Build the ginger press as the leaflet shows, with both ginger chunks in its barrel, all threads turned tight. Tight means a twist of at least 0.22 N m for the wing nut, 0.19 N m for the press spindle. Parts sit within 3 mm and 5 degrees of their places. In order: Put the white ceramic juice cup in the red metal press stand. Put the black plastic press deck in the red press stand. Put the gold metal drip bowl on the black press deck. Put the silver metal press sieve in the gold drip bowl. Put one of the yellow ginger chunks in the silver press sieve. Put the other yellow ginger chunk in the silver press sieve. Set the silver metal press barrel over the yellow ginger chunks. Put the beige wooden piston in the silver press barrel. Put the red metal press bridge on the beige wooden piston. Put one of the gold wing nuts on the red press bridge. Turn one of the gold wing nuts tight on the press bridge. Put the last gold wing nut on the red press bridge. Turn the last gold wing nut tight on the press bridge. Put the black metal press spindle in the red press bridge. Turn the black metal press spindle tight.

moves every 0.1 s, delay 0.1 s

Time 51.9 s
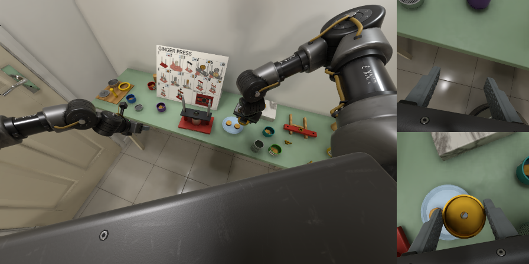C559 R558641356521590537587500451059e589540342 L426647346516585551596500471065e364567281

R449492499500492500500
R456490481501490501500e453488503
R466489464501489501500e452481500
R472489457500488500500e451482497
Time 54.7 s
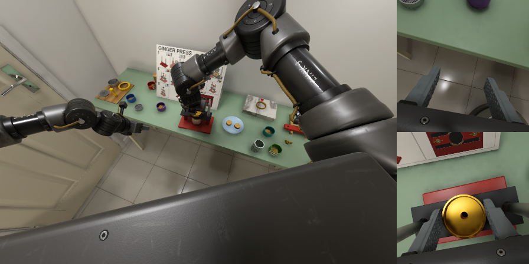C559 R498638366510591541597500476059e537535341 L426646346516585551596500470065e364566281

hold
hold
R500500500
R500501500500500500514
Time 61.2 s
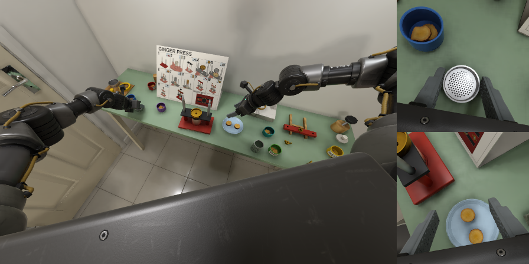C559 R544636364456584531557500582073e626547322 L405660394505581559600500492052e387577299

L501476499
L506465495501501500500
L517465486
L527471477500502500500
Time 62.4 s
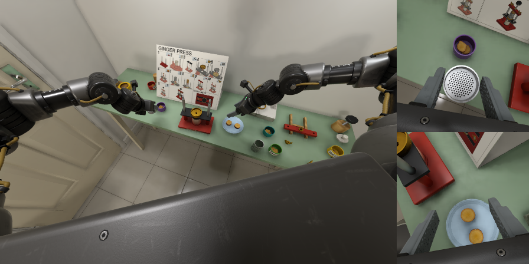C559 R544635364456584531557500582073e627547322 L441633367509580559599501485052e380562297

L552493479500503500500e535494522
L553495482500503500500e541494523
L554497485e546498523
L555499487499502500500e549498522
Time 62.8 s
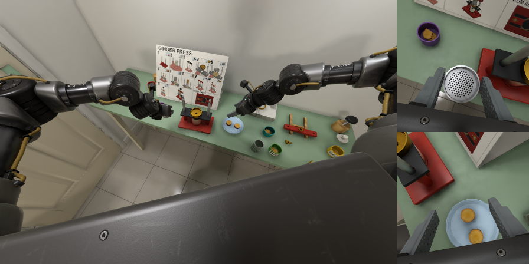C559 R544635364456584531557500582073e626547322 L463630359511580559598501480052e393560306

L555500489500503500500
L555500490500503500500
L554501489500503500500e554489513
L542500491e544486509
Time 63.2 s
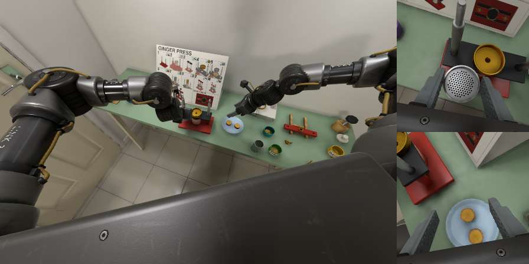C559 R544635364456584531557500582073e626547322 L487630354514580558597500477052e415560314

L520499495e522493503
Le502499501
L498500500
hold
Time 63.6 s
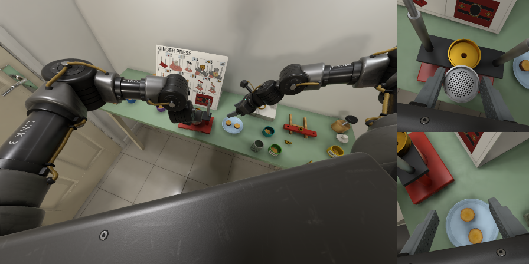C559 R544635364456584531557500582073e626547322 L495630352514580558597500476052e426557317

L503500509
L507500526
L508500533
L505501526
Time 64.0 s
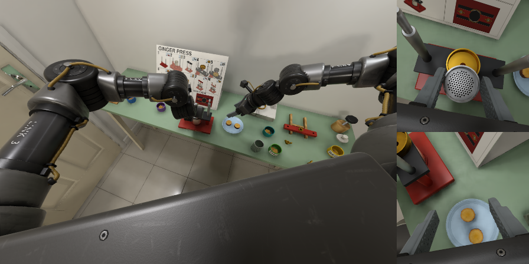C559 R544635364456584531557500582073e626547322 L496630360514581558597501476052e427557317

L503502515
L502504508
L501507504
L500508502
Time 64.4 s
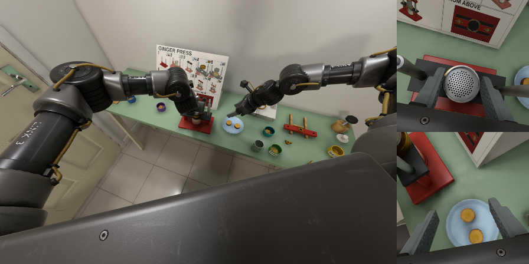C559 R544635364456584531557500582073e627547322 L498632366514580558597500476052e429558317

L500508500
L500507500
L500505499
hold
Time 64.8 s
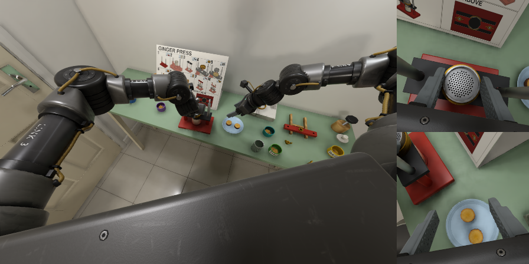C559 R544635364456584531557500582073e627547322 L498636366514580558597500476052e429561316

hold
hold
L499500500500500500514
hold
L500500500
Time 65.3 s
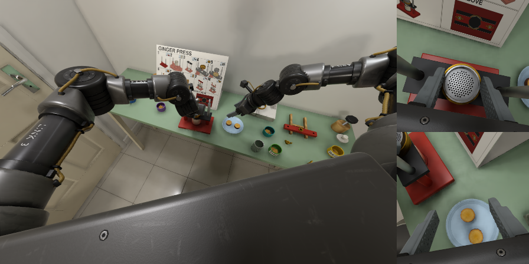C559 R544635364456584531557500582073e626547322 L498636366514580558597500476060e429561316

hold
L500499499
L498494495
L497487490
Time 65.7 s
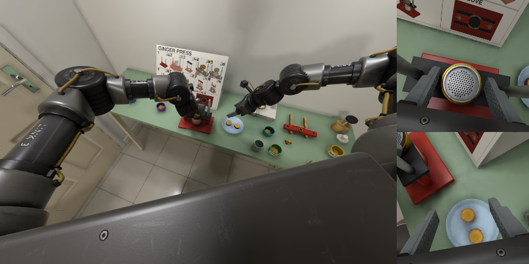C559 R544635364456584531557500582073e626547322 L498635365514580558597500476066e429561316

L495482483
L494480477
L493479473e496477502
L493480473e501468502
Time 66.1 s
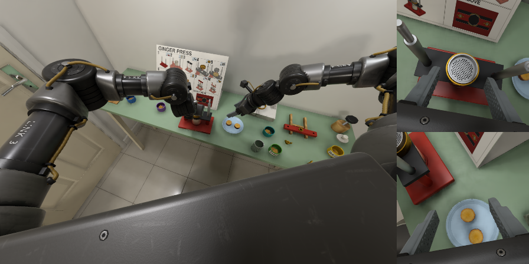C559 R544635364456584531557500582073e627547322 L496628357515580558597500476066e427557317

L495488482e502477500
L498496493e502489500
Le501497500
hold
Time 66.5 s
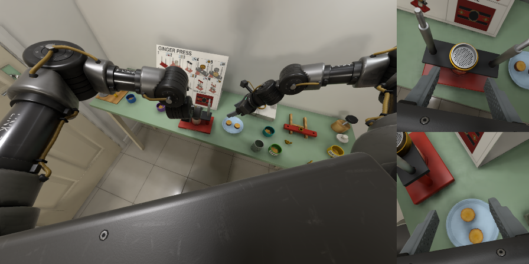C559 R544635364456584531557500582073e626547322 L494623351514580558597500476066e427548317

hold
hold
hold
L500500499
L500500499
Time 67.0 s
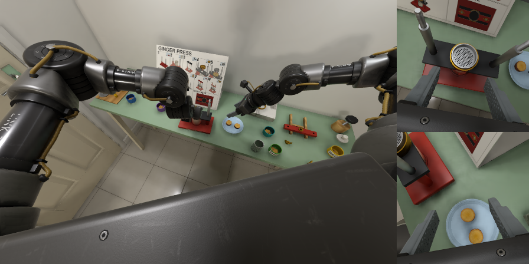C559 R544635364456584531557500582073e626547322 L494623351514580558597500476066e427548317

hold
hold
R500514500499500500472 L483491500499503500500
R500526500 L467483501498505500500
R499520500 L459479501498506500500
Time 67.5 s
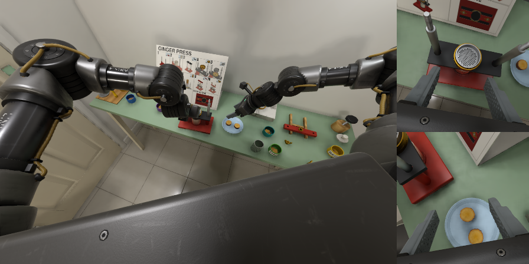C559 R544639364456585530557501582073e625548323 L489621351515581557596501473066e423547317

R498507500 L458480501498506501500
L459479500497506501500
L461479500497507500500
L461479500498507500500
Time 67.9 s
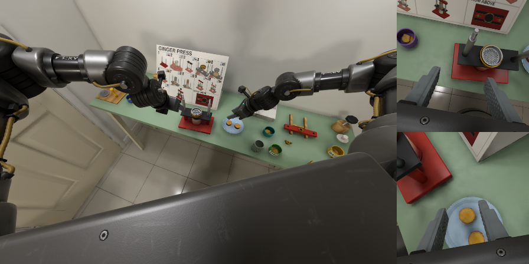C559 R544643364456584530557500582045e625551323 L472612352520583552593500464066e402541311

L459480501498506501500
L459480501498506501500
L463481500498506501500
L478488500
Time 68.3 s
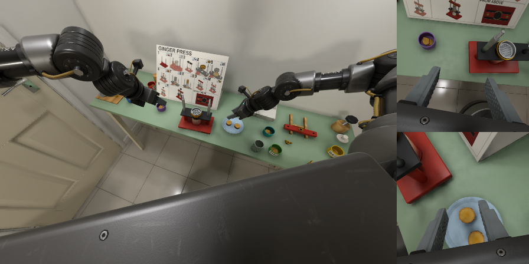C559 R544643364456584530557500582045e625551323 L455603352524584548590500456066e383537300

L493496500
L500500501
hold
R500502500
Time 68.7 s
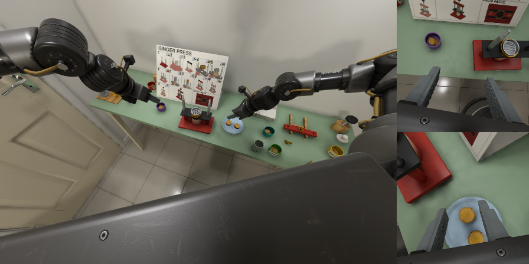C559 R544643364456584530557500582045e625551323 L451601352524585547589500454066e378536296

R499514499e497506503
R499528499e492513506
R499534499e494521504
R499532500e497527500
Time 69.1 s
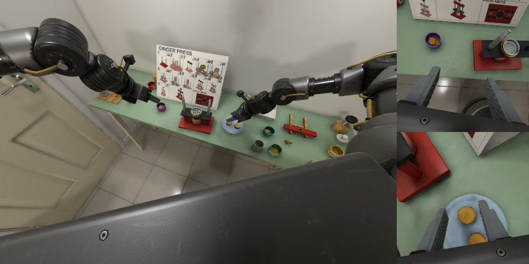C559 R544651364456585530557500582045e624554325 L451601352524585547589500454066e379536296

R500522500
R501511500501500500500
R500503499
hold
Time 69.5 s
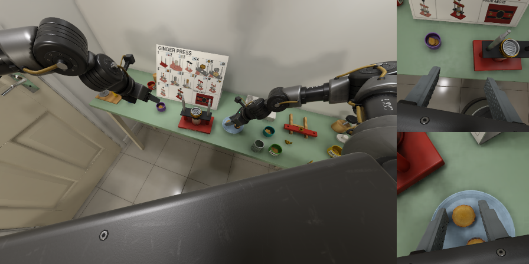C559 R544659364456584531557500582045e622562325 L451601352524585547589500454066e378535296

hold
hold
R500500500500500500475
hold
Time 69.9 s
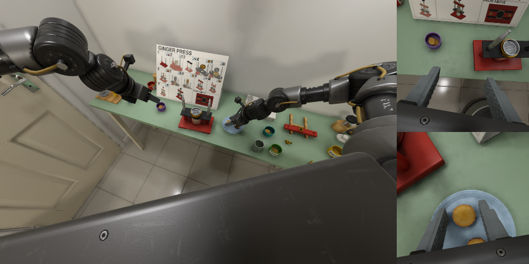C559 R544659364456584531557500582045e622562325 L451601352524585547589500454066e378535296

hold
hold
R500491500
R499476500
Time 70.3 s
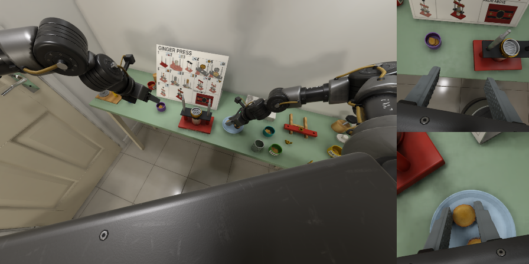C559 R544657364456584531557500582032e622561324 L451601352524585547589500454066e378535296

R495466498500502500500
R489465494500506500500
R480468491500511500500
R472471488499515500500
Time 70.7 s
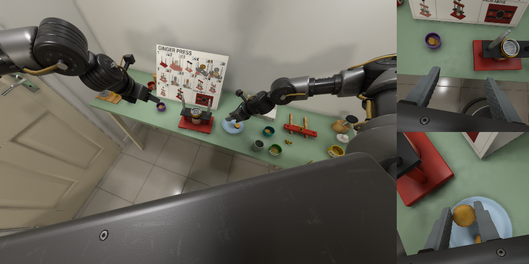C559 R541645362458584534562500578032e624556324 L451601352524585547589500454066e378535296

R467473486499517499500e462480528
R465475485500518499500e446473534
R465475485500519499500
R465474484500519500500
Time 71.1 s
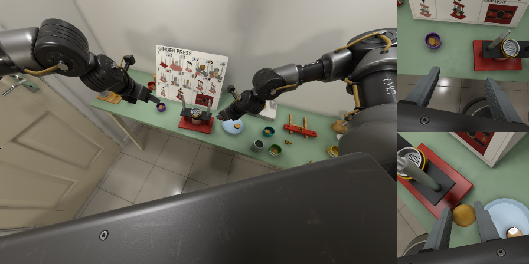C559 R527634356467584543580500560032e609548334 L451602352524585547589500454066e378536296

R465473484500519500500
R466474485500519499500
R468477486500519498500
R470482488500519499500e412462489
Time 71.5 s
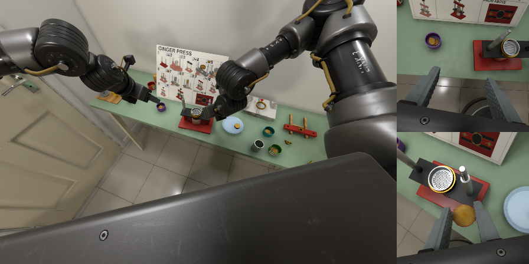C559 R512622349480584550593501536032e573531344 L451602352524585547589500454066e379536296

R471492493500519499500e422469482
R473503500500519499500e435486483
R476516508500519500500e451508490
R480530516500518500500
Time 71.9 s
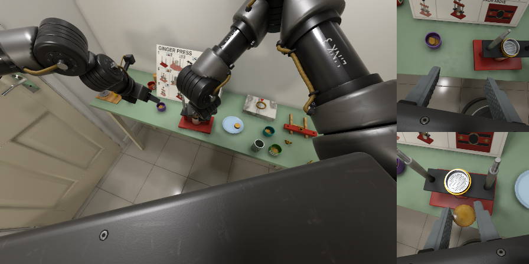C559 R500620348495584554600500509032e540519338 L451601352524585547589500454066e379536297

R486530516500513500500
R494516509500506501500
hold
hold
